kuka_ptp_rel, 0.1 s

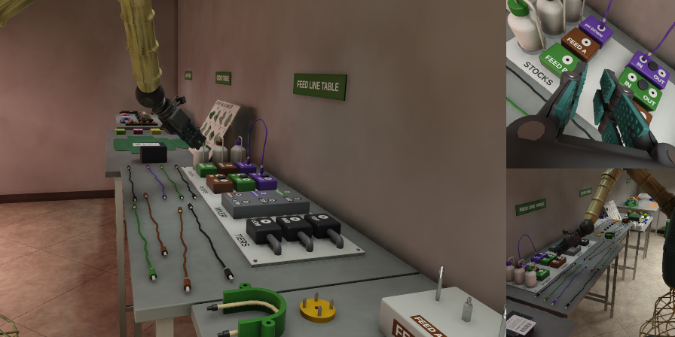R joints 133 10 31 114 42 35 -56, 812 -10 155, 73 13 -67, 18 -98 0, 20. Torso joints 623. Camera 215 -1279 378, 54 82 -22, 84 -54 4

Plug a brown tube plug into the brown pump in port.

PTP_REL {A1 1.20, A2 2.13, A3 -1.78, A4 1.60, A5 -1.49, A6 -2.96, A7 -1.69}
